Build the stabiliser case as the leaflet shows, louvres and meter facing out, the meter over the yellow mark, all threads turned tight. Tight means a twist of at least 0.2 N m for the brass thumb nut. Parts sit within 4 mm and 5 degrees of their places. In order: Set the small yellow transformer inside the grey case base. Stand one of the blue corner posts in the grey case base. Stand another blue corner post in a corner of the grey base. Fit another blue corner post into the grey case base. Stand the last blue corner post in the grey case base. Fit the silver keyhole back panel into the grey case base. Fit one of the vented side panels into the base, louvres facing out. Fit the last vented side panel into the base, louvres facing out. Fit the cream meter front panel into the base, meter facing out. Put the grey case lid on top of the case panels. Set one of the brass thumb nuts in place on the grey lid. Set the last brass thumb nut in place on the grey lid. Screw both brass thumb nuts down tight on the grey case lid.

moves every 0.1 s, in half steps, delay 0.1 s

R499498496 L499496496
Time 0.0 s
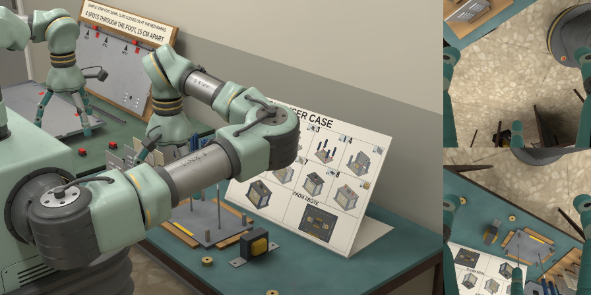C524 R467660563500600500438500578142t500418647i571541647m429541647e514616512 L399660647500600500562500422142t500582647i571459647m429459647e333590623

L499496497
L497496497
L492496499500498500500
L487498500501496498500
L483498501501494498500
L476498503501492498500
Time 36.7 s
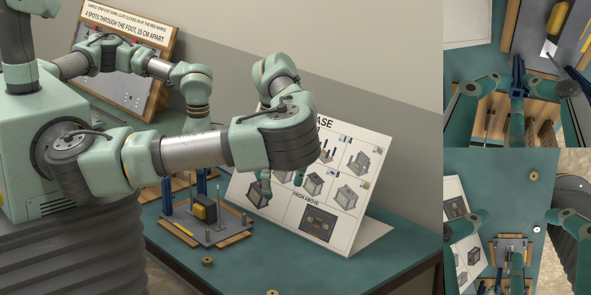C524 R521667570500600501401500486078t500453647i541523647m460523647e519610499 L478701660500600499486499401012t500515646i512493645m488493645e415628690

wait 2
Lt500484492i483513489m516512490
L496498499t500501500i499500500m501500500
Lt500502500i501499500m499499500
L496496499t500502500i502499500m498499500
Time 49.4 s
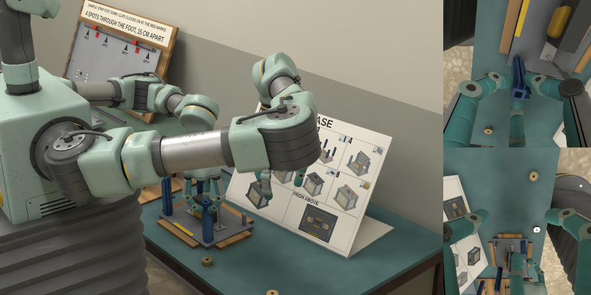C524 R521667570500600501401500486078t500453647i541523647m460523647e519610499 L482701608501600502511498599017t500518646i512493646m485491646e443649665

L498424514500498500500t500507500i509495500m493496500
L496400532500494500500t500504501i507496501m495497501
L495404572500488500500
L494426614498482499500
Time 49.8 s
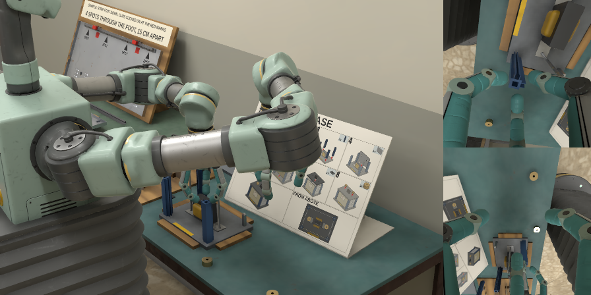C524 R521667570500600501401500486078t500453647i541523647m460523647e519610499 L482692609501600502510498600032t500525646i520489646m479488646e443642666

L494458645498478499500
L493478662498476499500
L494490666498476499500
L494494666500474500500
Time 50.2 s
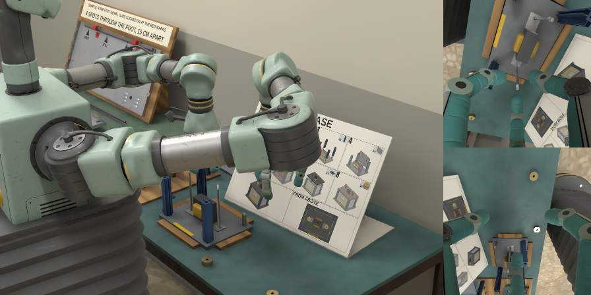C524 R521667570500600501401500486078t500453647i541523647m460523647e519610499 L481683629501600501499499600033t500525646i521488646m478488646e432635678

L494496666500474500500
L494498666500474500500
L493498668500474500500
L493498668500474500500
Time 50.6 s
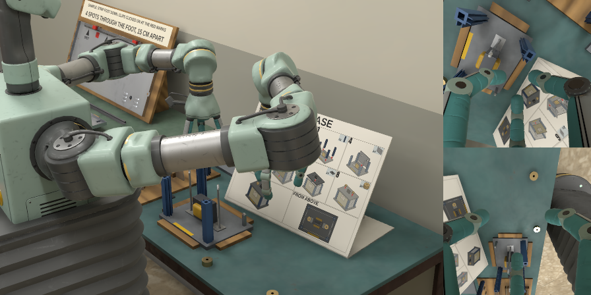C524 R521667570500600501401500486078t500453647i541523647m460523647e519610499 L481683656500600501485499599033t500525646i521488646m478488646e419633688

L493498668500474500500
L494502664500474500500
L494528652500476500500
L496556633501480498500
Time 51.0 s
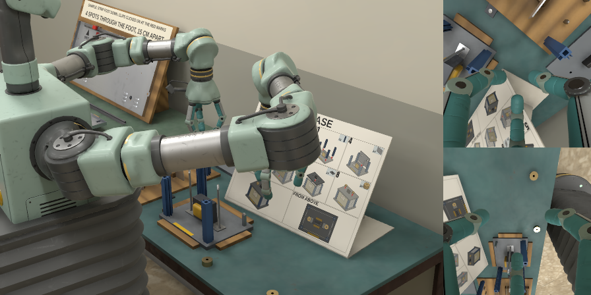C524 R521667570500600501401500486078t500453647i541523647m460523647e519610499 L480683683500600500470500596033t500525646i521488646m478488646e411631692

L495580593501486498500
L497588554
L498578520
L499560504
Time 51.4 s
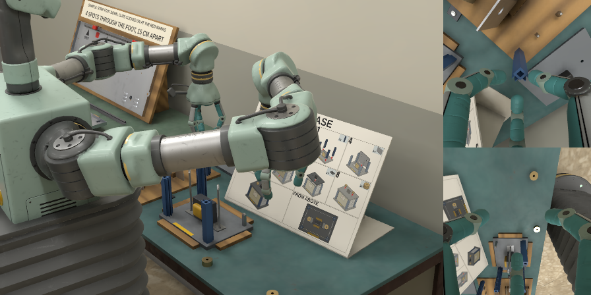C524 R521667570500600501401500486078t500453647i541523647m460523647e519610499 L480694701500600499462501592033t500525646i521488646m478488646e409636692

L499536497
hold
hold
hold
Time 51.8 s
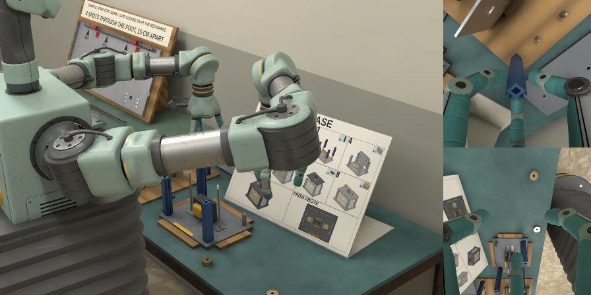C524 R521667570500600501401500486078t500453647i541523647m460523647e519610499 L480702702500600500461500592033t500525646i521488646m478488646e409641692

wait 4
L499496497
hold
hold
Lt500495500i497502500m503502500
hold
Li496502500m503502500
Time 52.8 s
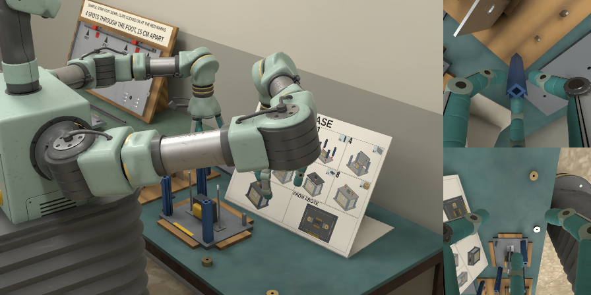C524 R521667570500600501401500486078t500453647i541523647m460523647e519610499 L480702702501600500462500592032t500524646i521488646m479488646e410641692

Lt500495500i496502500m504502500
L497498497i496502500
Lt500496500i496502500m504502500
Lt500495500i496502500m504502500
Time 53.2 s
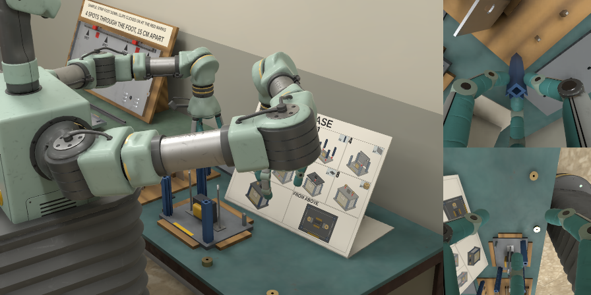C524 R521667570500600501401500486078t500453647i541523647m460523647e519610499 L480702702501600500462500592021t500517646i516491646m483490646e410641692

Li496502500
Lt500499500i499500500m501500500
Lt500489494i485508491m514508491
Lt500479486i473516479m527516480
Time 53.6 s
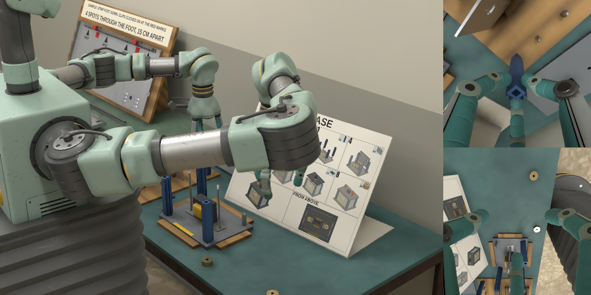C524 R521667570500600501401500486078t500453647i541523647m460523647e519610499 L480702702501600500462500592016t500515647i514492647m485491647e409641692

Lt500472481i466520470m534520471
L499486497t500474482
L499468497t500475483i467517472
L502446488500510500500i467517473
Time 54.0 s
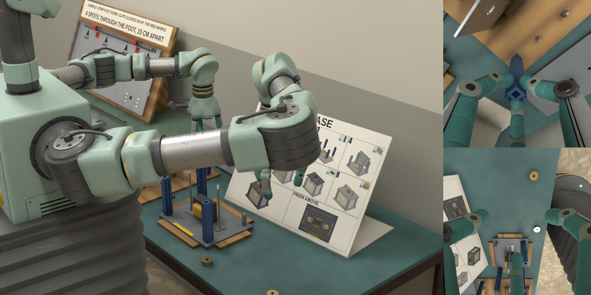C524 R521667570500600501401500486078t500453647i541523647m460523647e519610499 L480702702500600500461500592011t500512645i512494645m486492645e409641692

L507426471500532500500i467516473
L516424444500562500500
L523440417501596503500e532466487
L530460396501618503500e540474481
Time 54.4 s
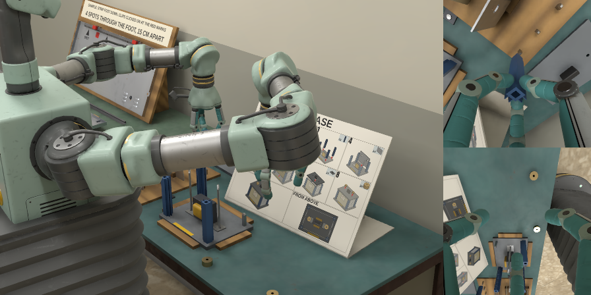C524 R520667570500600501401500486078t500453647i541523647m460523647e519610499 L481693698501600500475500597011t500512645i512494645m486492645e410635692

L534472385501632503500
L536476383499636502500
L537476382499638502500
L534476383499636502500
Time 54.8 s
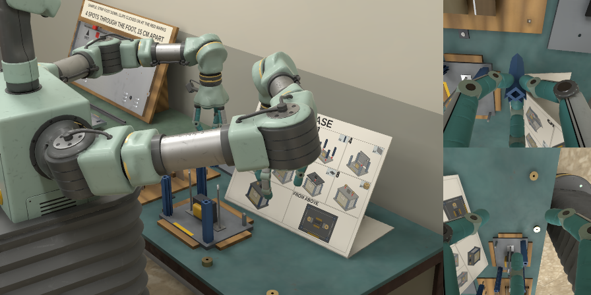C524 R521667570500600501401500486078t500453647i541523647m460523647e519610499 L487687681500600500541500591011t500512645i512494645m486492645e416630689

L534476383500636500500
L534476383498636499500
L534478383497638501500t500476484i466515473m533518473
L534478383497638501500
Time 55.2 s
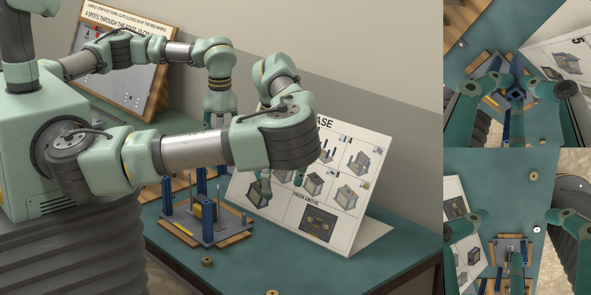C524 R521667570500600501401500486078t500453647i541523647m460523647e519610499 L493684663500600500593500538011t500512645i512494645m486492645e425625684

L534478383499638502500
L534476383500638500500
L534476385500636500500
L532488390498630499500e560486433
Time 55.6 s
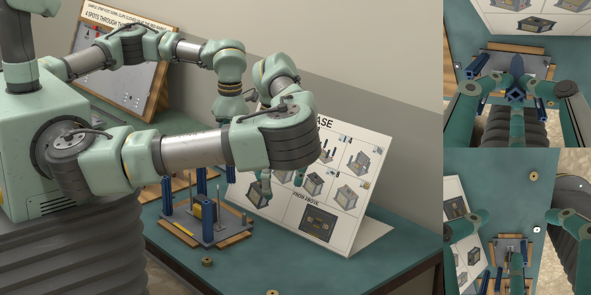C524 R521667570500600501401500486078t500453647i541523647m460523647e519610499 L499681644499600500593501463011t500512645i512494645m486492645e436619675

L528512402497618501500
L521534425498592499500
L511548453498558499500
L502548480
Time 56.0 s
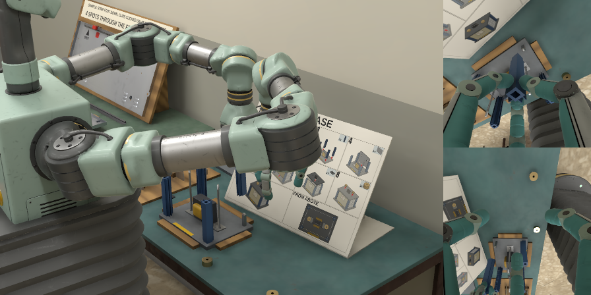C524 R521667570500600501401500486078t500453647i541523647m460523647e519610499 L504682627499600500550501413011t500512645i512494645m486492645e445617665

L499542496
L498528499
Li466514472m534518472
L496504499
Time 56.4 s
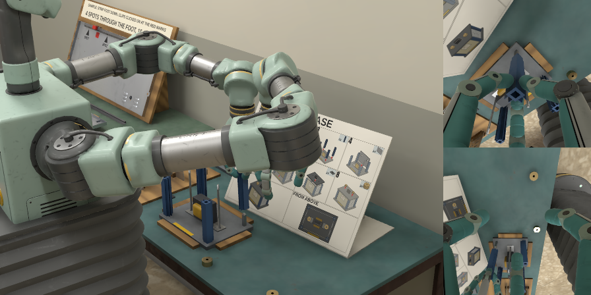C524 R521667570500600501401500486078t500453647i541523647m460523647e519610499 L505689625499600499539500408011t500512645i512494645m486492645e446622663

hold
hold
hold
hold
hold
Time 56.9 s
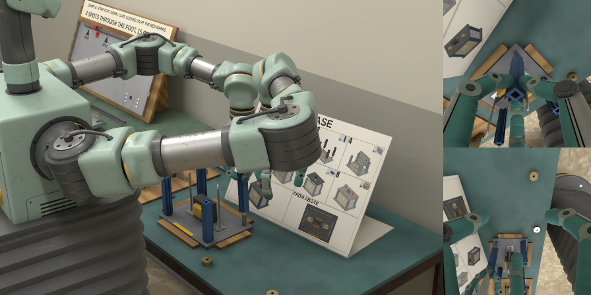C524 R521667570500600501401500486078t500453647i541523647m460523647e519610499 L505690625499600499539500408011t500511644i512493645m486492645e446622663

L497496503
Lt500477485i465514472
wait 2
L496498501502500501500
L497500501503498503500
L498504499506498506500
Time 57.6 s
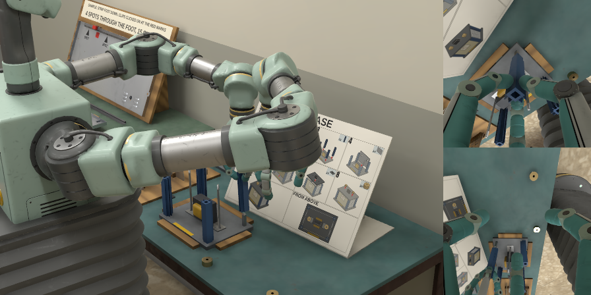C524 R521667570500600501401500486078t500453647i541523647m460523647e519610499 L505690625499600499539500408011t500511644i512493645m486492645e446622663

L500508500506496506500
L498510499
L497512501
L497512501
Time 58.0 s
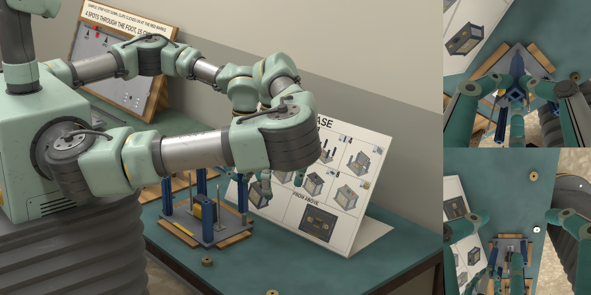C524 R521667570500600501401500486078t500453647i541523647m460523647e519610499 L505692625496600503541504409011t500511644i512493645m486492645e448622661

L497512501
L496512499t500478486m535517471
L496512499
L496512499
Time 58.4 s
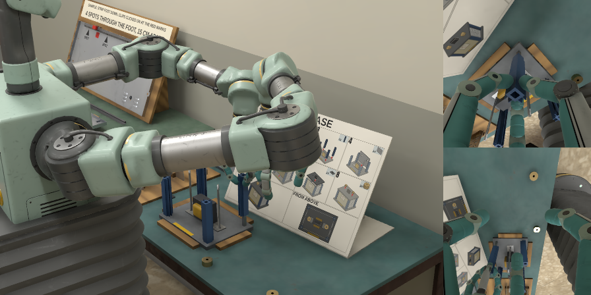C524 R521667570500600501401500486078t500453647i541523647m460523647e519610499 L505694625496600503541504409011t500511644i512493645m486492645e448624661

L497512501
L497512501
L496512501
L496512501
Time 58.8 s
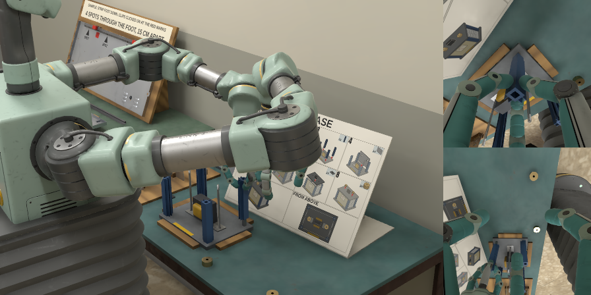C524 R521667570500600501401500486078t500453647i541523647m460523647e519610499 L505696625496600503541504409011t500511644i512493645m486492645e449625661

L496512501
L496512501
L497512501
L497512501
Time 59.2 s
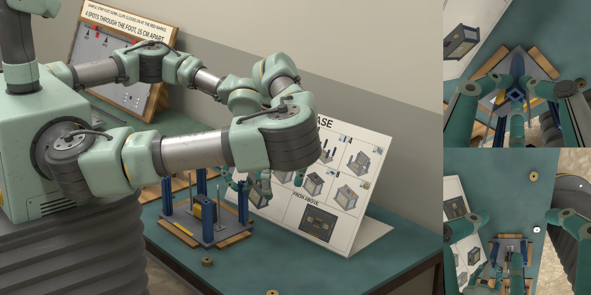C524 R521667570500600501401500486078t500453647i541523647m460523647e519610499 L505699625496600503541504409011t500511644i512493645m486492645e449627661

L497512501
L496512501
Lt499479487
hold
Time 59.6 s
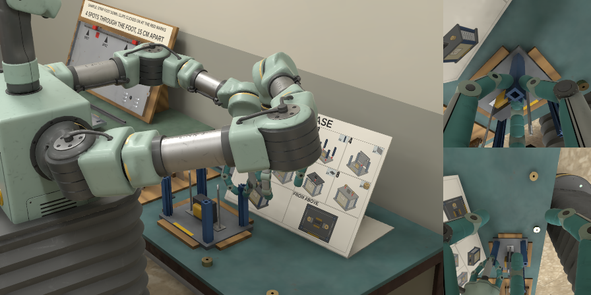C524 R521667570500600501401500486078t500453647i541523647m460523647e519610499 L505701625496600503541504409011t500511644i512493645m486492645e449628660

hold
Lt500484491i473513481m528514480
L497498501t500494497i489504495m511505495
L497496501t500501500i500499500m499500500
L497494501t500502500i501499500m498499500
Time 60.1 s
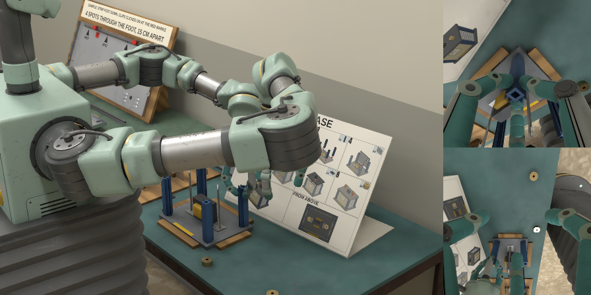C524 R521667570500600501401500486078t500453647i541523647m460523647e519610499 L505702625496600503541504409013t500512645i513493645m485492646e449629661

L496480499t500503500i502498500m498499500
L496458501500498500500t500503500i503498500m498498500
L491420508500488500500t500509500i507496500m494496500
L482396522503472499500t500508501m495497501
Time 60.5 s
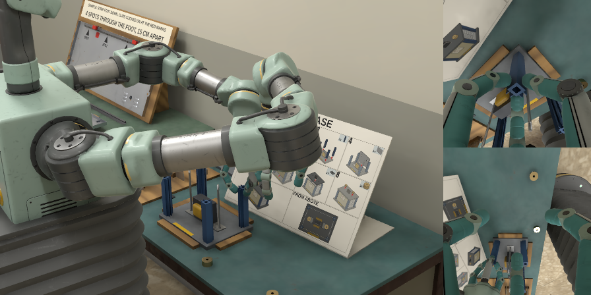C524 R521667570500600501401500486078t500453647i541523647m460523647e519610499 L505698625496600503541504409020t500516645i515491646m483490646e449627661

L464404545503438497500t500507501i505497501m497498501
L448432569504404495500e445478564
L435466588502378492500e432504579
L432486598502368492500e428524579
